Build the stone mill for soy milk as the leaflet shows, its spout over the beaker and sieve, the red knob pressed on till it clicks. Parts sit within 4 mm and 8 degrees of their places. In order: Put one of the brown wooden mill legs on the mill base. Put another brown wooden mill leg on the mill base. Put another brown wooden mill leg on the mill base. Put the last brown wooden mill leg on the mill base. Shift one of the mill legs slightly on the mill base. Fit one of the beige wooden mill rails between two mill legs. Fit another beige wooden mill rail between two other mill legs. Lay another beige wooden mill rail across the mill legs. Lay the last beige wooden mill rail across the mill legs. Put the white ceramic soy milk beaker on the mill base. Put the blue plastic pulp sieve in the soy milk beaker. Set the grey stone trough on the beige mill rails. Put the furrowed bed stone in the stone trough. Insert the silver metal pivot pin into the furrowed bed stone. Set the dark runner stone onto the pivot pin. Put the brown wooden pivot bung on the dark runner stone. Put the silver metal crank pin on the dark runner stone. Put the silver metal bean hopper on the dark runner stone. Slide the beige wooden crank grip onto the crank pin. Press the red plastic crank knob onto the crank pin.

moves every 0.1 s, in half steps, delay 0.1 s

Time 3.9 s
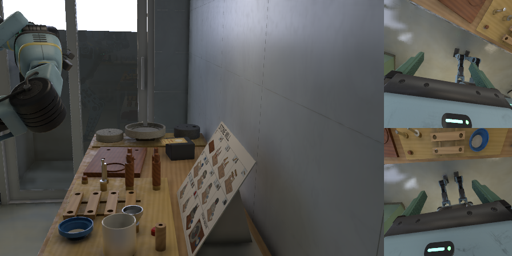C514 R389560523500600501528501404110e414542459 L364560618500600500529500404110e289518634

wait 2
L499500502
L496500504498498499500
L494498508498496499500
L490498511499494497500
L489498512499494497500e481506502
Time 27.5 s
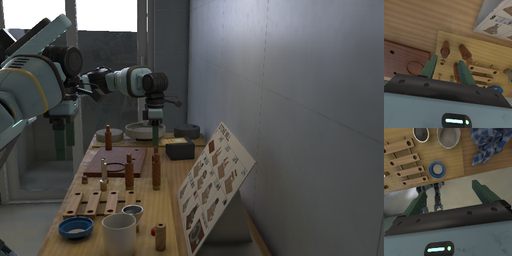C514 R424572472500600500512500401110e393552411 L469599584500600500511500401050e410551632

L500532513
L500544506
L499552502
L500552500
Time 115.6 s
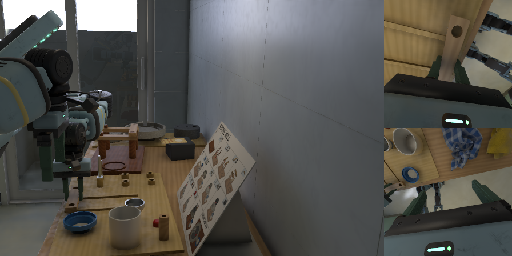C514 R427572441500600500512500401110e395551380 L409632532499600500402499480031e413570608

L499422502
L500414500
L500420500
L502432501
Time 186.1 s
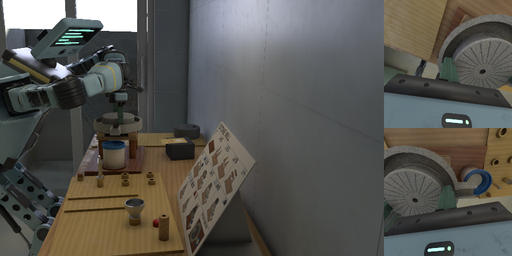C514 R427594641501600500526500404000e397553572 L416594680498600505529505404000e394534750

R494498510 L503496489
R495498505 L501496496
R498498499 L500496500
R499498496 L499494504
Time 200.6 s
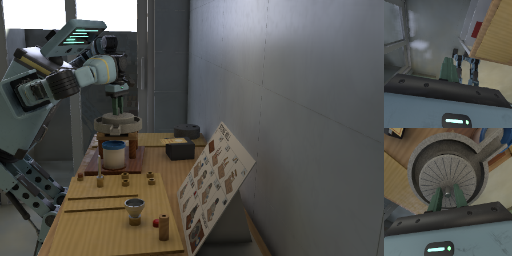C514 R421588660501600501460501408028e385550594 L386570803501600500511500401000e339546856

R500444500502500500500e511500512 L500446500e515476496
R498448500e509492510 L498448500e505460495
R500460500500500498500e505488511 L500458500e497460497
R500464500e505488511 L500462500e497462497
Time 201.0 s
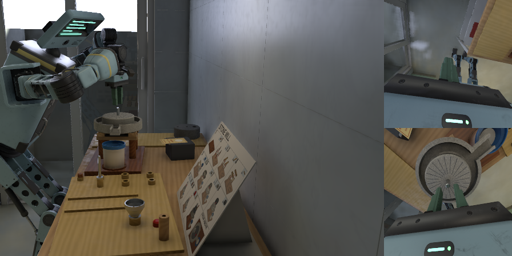C514 R421576660501600502460502408028e387551596 L385559803501600500511500401000e342541855

R500466500e503490512 L502468500e497466497
R500478500499500502500e501494512 L502478500e494468500
R502494500e500500508 L502492500e492476502
R500506502500500502500e501506506 Le497490503
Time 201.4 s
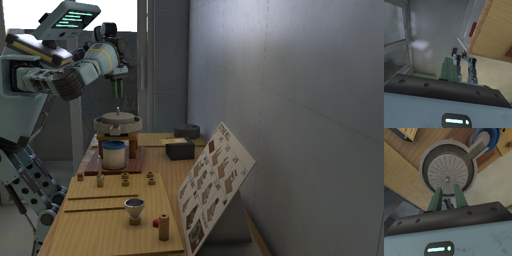C514 R421570660501600501460501408028e388549599 L386552803501600500511500401000e342534855

L500504502500500502500
R500496500
L500498500
hold
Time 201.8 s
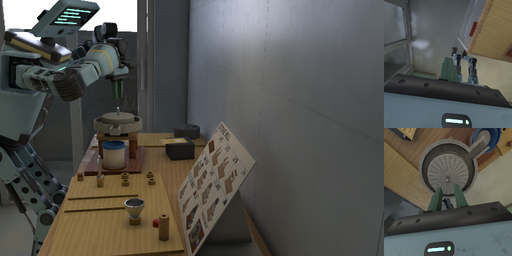C514 R421571660500600501460501408028e388550599 L386553804500600501511501401000e341533855

B500505500
B500512500
B500519500
B500522500
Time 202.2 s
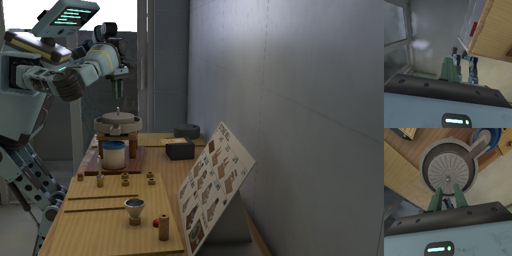C514 R421571662501600501460501408028e388550601 L386553805500600501511501401000e341533857

B500519500
B500510500
hold
hold
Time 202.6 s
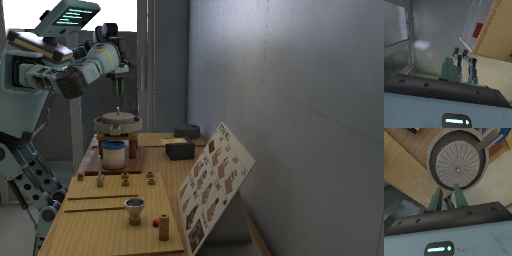C514 R420570671501600501460501408028e387550609 L385553814500600500511500401000e340533864

R501500496
hold
hold
hold
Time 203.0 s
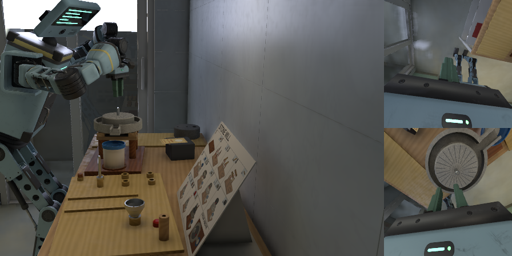C514 R420570669501600501460501408028e387550608 L385553813500600501511501401000e340533864

hold
R510506506500498498472e502492501 L511506495500500498500e502492500
R522512515499496494500e505482505 L524514490501500496500e506488499
R542524528497492488500e512474514 L547528482501500489500e520496491
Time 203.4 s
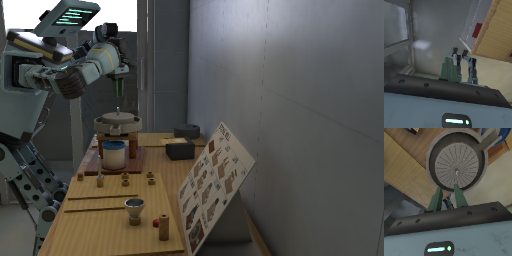C514 R421571670501600501460501408025e387549609 L386553812501600501511500401000e340532864

R559534538494488485500e519470524 L569538472500500485500e533504483
R574542547493486481500e528484538 L584548466500500484500
R584544553492486477500 L591550462501502481500
R584548555494484477500 L595552461501502481500
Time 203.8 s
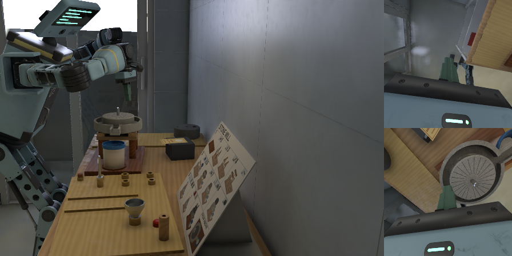C514 R433577678511599497468501405000e391544614 L399561807510599502512500401000e347532861

R585548557494484477500 L595552459501500479500
R585546557496484476500 L595552459501500479500
R585546557495484474500 L593552460501500479500
R585546557495484474500 L595550459501500479500
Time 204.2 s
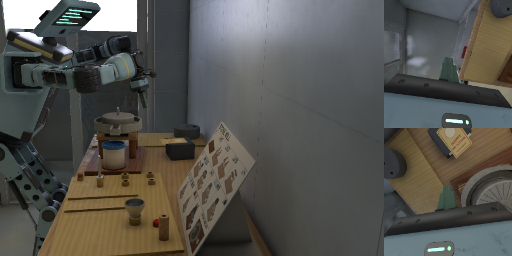C514 R451587689528596495479501402000e398548626 L420572799523597503511501401000e359536854

R585546559498484476500 L595552459501502479500
R585546559498484476500 L595552461501502479500
R583546557498484476500 L593550462501500479500
R583544559499484473500 L595550459501500479500
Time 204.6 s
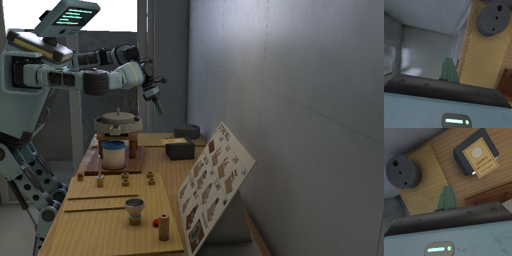C514 R469597701544590496490501401000e403553639 L440584791537593505511501401000e369542845

R583544559502484475500 L595550459501500479500
R584546561502484475500 L595550459501500479500e541528442
R581546560502484475500 L593550460501500481500e538526439
R574544555500484477500 L595548459501500479500e538530432
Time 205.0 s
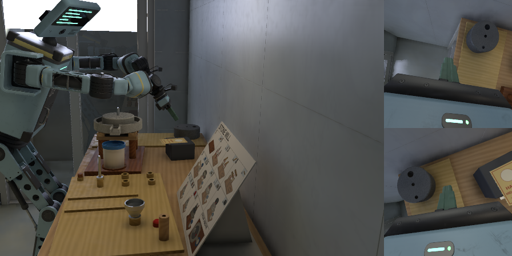C514 R488606714560580502502501400000e406559654 L460595783549587506511500401000e379549834

R564540548501486479500 L593552460501500479500e535536429
R541532531500492485500 L593548460501500479500e532536422
R518528514 L593548460501500479500e529536412
R505516503 L587546461501500481500
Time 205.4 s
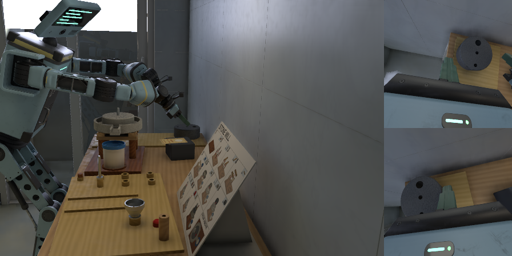C514 R501615723570571507511500401000e405565669 L480606775561579507512500401000e387556818

L574544467502500483500
R500500500 L548536479501500487500
L523530492
L508518498
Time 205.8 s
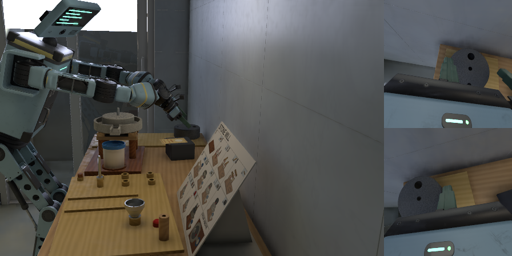C514 R502617724570571507511500401000e405566671 L496615768569572508512500401000e391563799

L502506500
hold
hold
R501508504 L500508506
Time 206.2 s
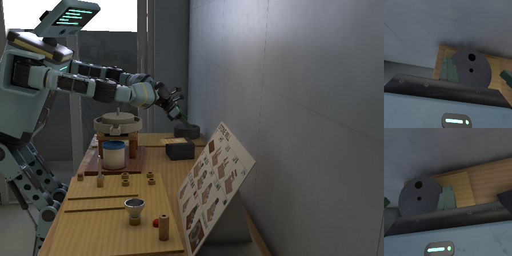C514 R502617724570571508511500401000e405566671 L497617768570571508512500401000e390564797

R501516506 L499520511500502500500
R500528506502498500500 L499534511
R499534504 L499542504
R500532500500500500500 L500540498
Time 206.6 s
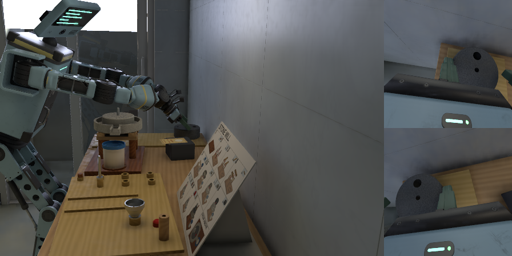C514 R502621725570571509512500401000e404568673 L496622770570571508511500401000e390566798

R500522502 L500528498
R498510509 L500514494
R496502517 L500504485
R495498522 L500498475
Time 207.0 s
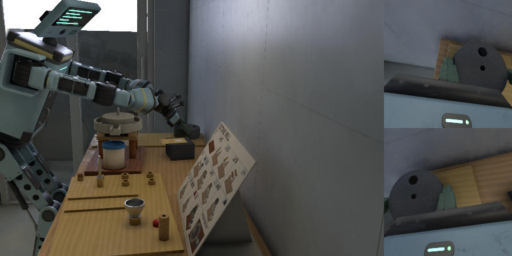C514 R501625726570571508511500401000e403570675 L496628769570571508511501401000e389570795

R492498535 L499500465
R489498546 L500500452
R488498557 L500500442496504499500
L499500440
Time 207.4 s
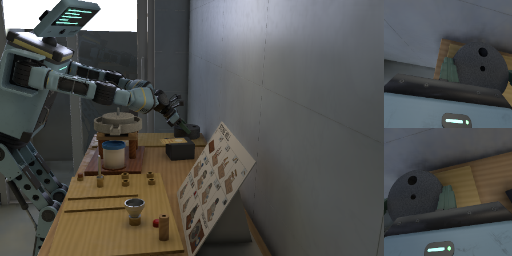C514 R501625725570571505509498400000e403570678 L496628770570571512513503401000e390570792

hold
hold
R490492558 L504492441
R494482557 L506482443
R494466557 L506466443
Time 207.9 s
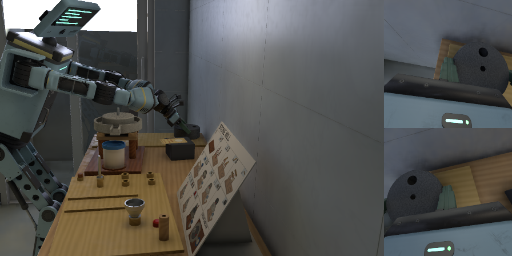C514 R501625725570571504509497400000e403570679 L496628770569571512513504401000e390570792

R487448555 L503450446e506470492
R477430547 L488430439e505462513
R466424538 L475424434
R455424526 L462426425
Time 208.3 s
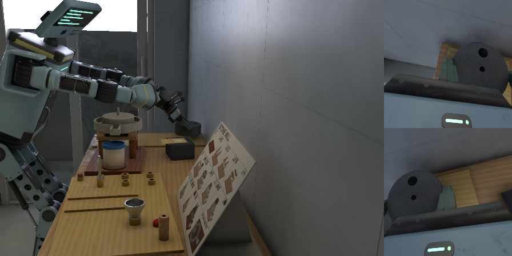C514 R502619726570572503507497400000e404566676 L497621769568572513515504401000e391565794

R446426516 L454426419
R442424509 L450424416
R442422507 L448420418e503460518
R442422507 L445422421
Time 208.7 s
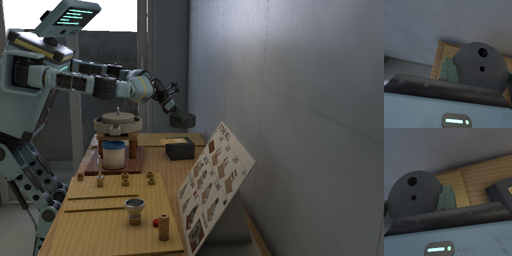C514 R494606720570572503507497400000e406560659 L489609763568572513515503401000e391559802

R441424505 L445426423
R440426499 L443430422
R437432496 L438432421495510495500
R433438490 L434438420
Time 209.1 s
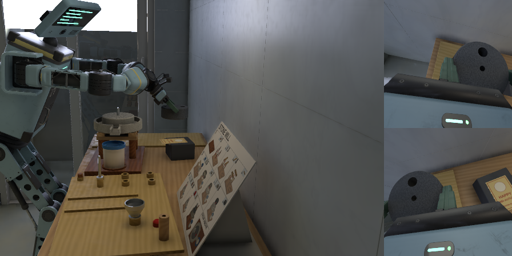C514 R484594712570572504508497400000e405553644 L479596755568572513515503401000e391552806

R431446487 L432444420e503470489
R430454483 L432454420e502474485
R429458479 L430460421e503480481
R428462477 L429464423e504484476
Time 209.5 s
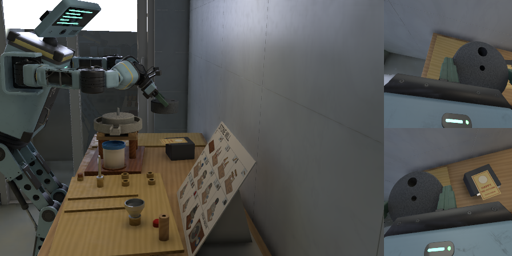C514 R471585702570571504508498400000e400549630 L466588745569572512515503401000e391547805

R428466475 L427468426e505486472
R430464475 L429466425e505484470
R431466472 L430468429
R439468479 L436470436
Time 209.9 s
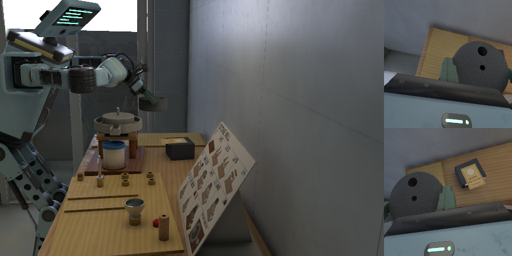C514 R458581692570571505509498400000e393547617 L452583734569572512514502401000e392545801

R448470484 L449472445
R462476495 L464476456
R474480505 L475480467
L485484475
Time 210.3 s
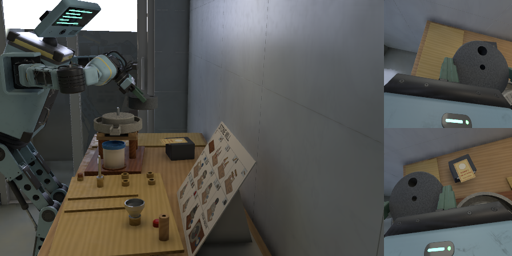C514 R448578684570571505509498400000e387546608 L442580726569572511514502401000e392544795

hold
R494486518
hold
hold
B500504500
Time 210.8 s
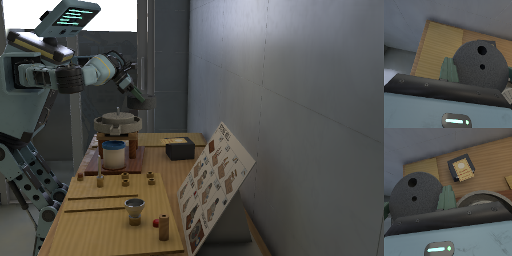C514 R447578684570571505510498400000e386546607 L441580725569572511514502401000e392543795

B500510500
B500518500
B500524500
B500529500
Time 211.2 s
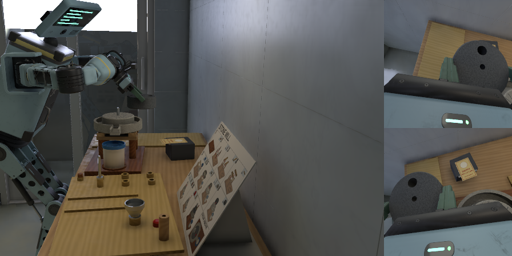C514 R446578688570571505509498400000e385546611 L440580730569572511514502401000e392543799

B500532500
B500533500
B500532500
B500529500
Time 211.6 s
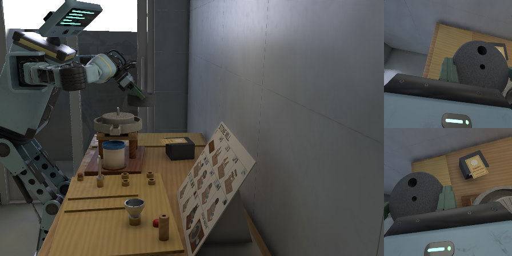C514 R445578703570572505510498400000e384546625 L439580744569572511514502401000e390543812

B500525500
B500519500
B500512500
hold
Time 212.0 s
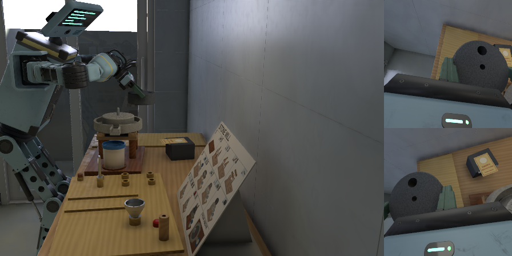C514 R443578713570572505510498400000e383546636 L438580754569572511514502401000e389543823

hold
hold
hold
hold
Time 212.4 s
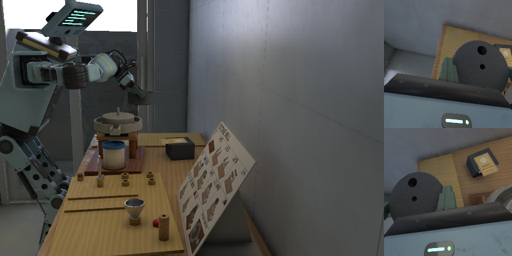C514 R443578712570572505509498400000e383546637 L438580754569572511513502401000e389544824

hold
hold
hold
hold
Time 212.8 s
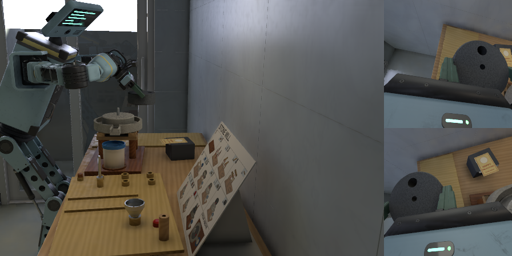C514 R443578713570572505510498400000e383546637 L438580754569572511514502401000e389543824

hold
R490484527 L494486475
R490484534 L492486469
L492486467
R490486534 L491486465
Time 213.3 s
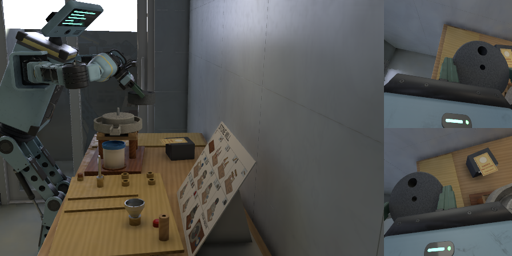C514 R443578713570572504508498400000e383546637 L438580754569572512515503401000e389544823

R490492534 L491492465
R489502536 L492502467
R489520536 L492520467
R489536538 L492536467
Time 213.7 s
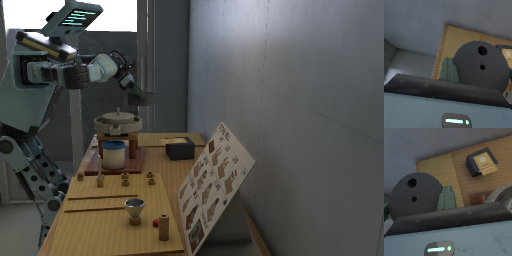C514 R443579713570571503508497400000e383547638 L437582754569572513516503401000e389544823

R487552538 L492552467
R486560541 L492560467e500534492
R486568543 L489566466e498534492
R486568543 L489566466e498538490
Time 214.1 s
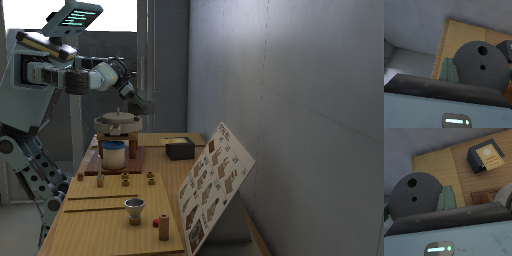C514 R443592713570571503507497400000e383553638 L437595755569571514516504401000e389552823

R486566543 L491566463e497540488
R485568545 L491566463e497542486
R487562545510490499500 L493560463491512496500e495538487
R487554545 L492552461e494532485
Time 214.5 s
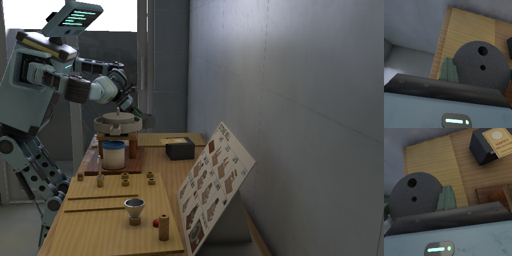C514 R443610714570571502507496400000e383562639 L437613756569571514516504401000e388561823

R487536545 L492534459
R487522545 L490520459
R489508544 L491508457
R489504544 L491502457
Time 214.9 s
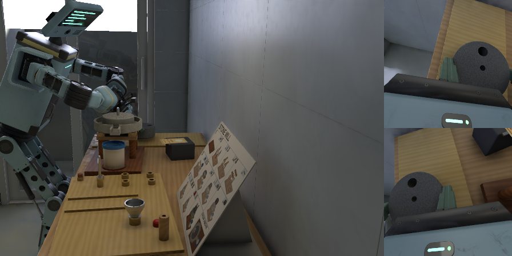C514 R443622714570571502507497400000e383567641 L437625756569571514516504401000e387567822

R489500544 L493498456
R489496546 L493496456
R490492548 L493498458
R490492548
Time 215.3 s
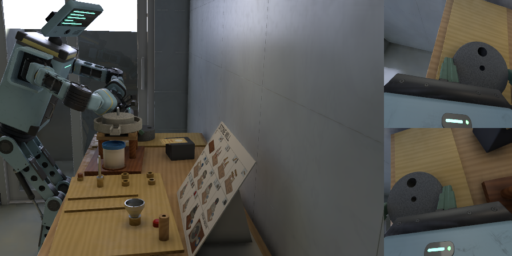C514 R443625714570571502506497400000e383569641 L437627756569571514516504401000e386569821

hold
hold
R491492537 L494498469
R494492526 L496498478
R500492515 L498498490
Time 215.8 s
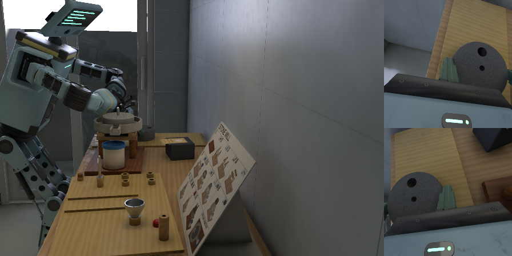C514 R443625714570571503507497400000e382569641 L437627756570571513516503401000e386569822

R501492504 L498498500
R503492497 L499498504e500494516
R503492495 L498496509e501490512
R500488492 L500486508
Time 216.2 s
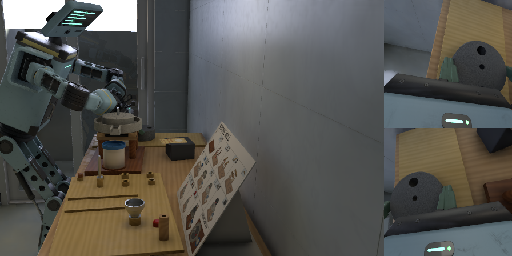C514 R443624714570571508511500401000e381568638 L437627756570571508512500401000e386569825

R500478494 L500476506
R501472496 L499474504
R502468500 L500472502
R502452500 L500456502
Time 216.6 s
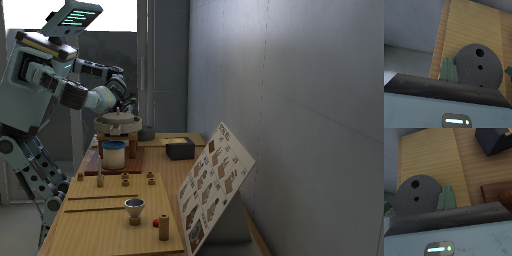C514 R443621713570571508511501401000e380566637 L436623757571570508511500401000e386567827

R502432500 L500434500e508460506
R500414498e504454493 L500418500e507448504
R500406500 L500408500e505448505
R502400500 L500402500e503448505
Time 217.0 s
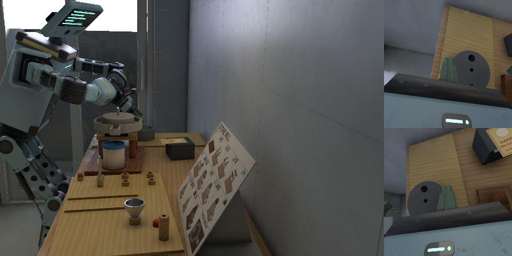C514 R443607712570571509511501401000e380560635 L437610757571571508511500401000e388559828

R502404500 L500406500e503448503
R502410500 L500414502
R502424500 L500428502
R502446500 L502448500
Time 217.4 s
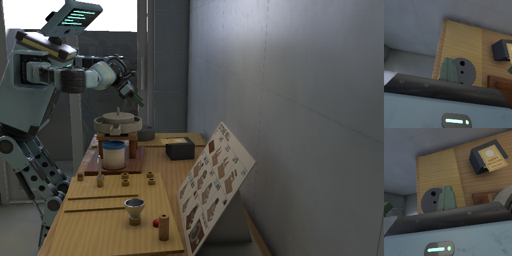C514 R443586712570571509512501401000e381550635 L436590757570571507511500401000e388549829

R500468500 L502470500502500500500
R500484500 L500486500
L500494500
hold
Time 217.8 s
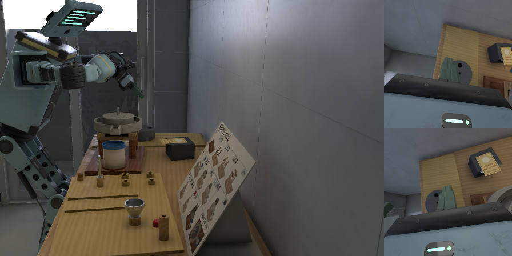C514 R443578712570571509512501401000e381546635 L437582758570571508511500401000e388545829

L500500500
hold
B500498500
B500494500
B500489500
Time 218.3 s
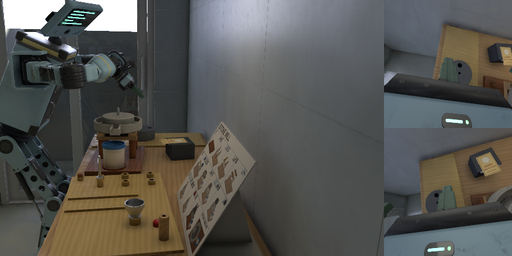C514 R443578712570571509511501401000e381546635 L437582757570570508511500401000e388545829

B500484500
B500480500
B499477500
B499474500
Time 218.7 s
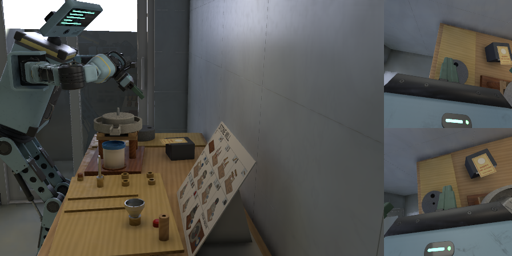C514 R444578706570571509511501401000e382546628 L437582751570571508511500401000e389545823

B500470500
B500467500
B500465500
B499464500
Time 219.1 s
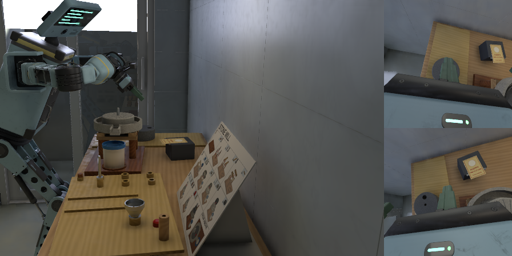C514 R445578694570571509511501401000e383546616 L438582739570571508511500401000e390545810

B499463500
B499462500
B500462500
B500463500
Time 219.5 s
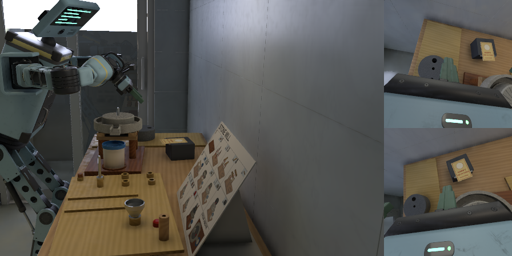C514 R446578677570571509511501401000e384546600 L440582723571570508511500401000e392545794

B499464499
B499465499
B500467500
B500469500
